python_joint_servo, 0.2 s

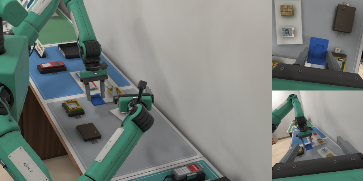R joints 54 41 -38 108 -51 55 -51, 544 -68 262, -7 100 -7, 100 7 5, 110. L joints -39 131 33 137 -79 38 2, 423 190 80, 14 -31 -94, -92 -38 -1, 53. Torso joints 527. Base. Camera 393 -1410 1021, 11 87 -49, 99 -8 8
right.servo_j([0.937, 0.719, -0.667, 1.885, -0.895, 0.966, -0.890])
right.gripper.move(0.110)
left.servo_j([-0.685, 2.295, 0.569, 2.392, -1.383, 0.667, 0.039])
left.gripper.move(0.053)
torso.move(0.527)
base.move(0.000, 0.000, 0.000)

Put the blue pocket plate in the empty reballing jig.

right.servo_j([0.936, 0.719, -0.667, 1.885, -0.896, 0.966, -0.890])
left.servo_j([-0.779, 2.420, 0.708, 2.410, -1.475, 0.642, 0.275])
left.gripper.move(0.047)
